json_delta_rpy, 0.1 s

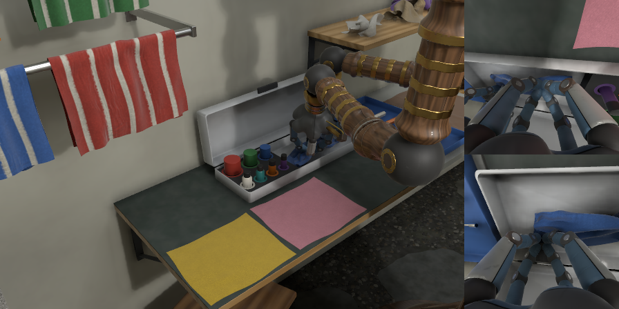R 635 -102 808, 17 -11 -98, 71 71 4, 12, tips 0 -15 179, 15 0 179, 0 16 179, -16 0 179. L 564 39 829, 27 -20 -94, -66 67 -33, 2, tips 0 11 178, 12 2 178, -1 -10 178, -13 -1 179. Base. Camera -261 929 1541, 70 -50 -52, -60 -80 -5

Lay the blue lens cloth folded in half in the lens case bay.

{"left": {"position": {"x": -2.4, "y": -0.2, "z": 0.8}, "rotation": {"roll": 0.2, "pitch": 1.5, "yaw": 0.0}, "grip": 0.00}}
